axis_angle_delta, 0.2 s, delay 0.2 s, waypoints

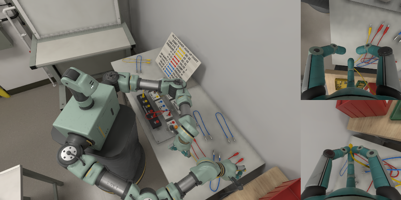R 800 -28 189, 81 31 -50, -47 -18 -87, 5, tips 0 -10 146, 9 5 146, -9 5 146. L 498 8 157, 0 0 -100, 16 99 0, 29, tips 0 23 133, 19 -11 133, -20 -11 132. Base. Camera 419 -317 1044, -15 55 -82, 96 27 0

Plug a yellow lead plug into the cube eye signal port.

right position: 0.0 0.0 0.0; rotation: -0.07 -0.39 0.92 0.9; gripper: 0.0; thumb: 0.0 0.2 -0.1; index: -0.3 -0.1 -0.1; middle: 0.3 -0.2 -0.1
left position: 0.7 1.2 -2.0; rotation: 0.00 0.01 -1.00 5.2; gripper: 2.9; thumb: 0.0 0.0 0.0; index: 0.0 0.0 0.0; middle: 0.0 -0.1 0.0
base: 0.0 0.0 -0.1
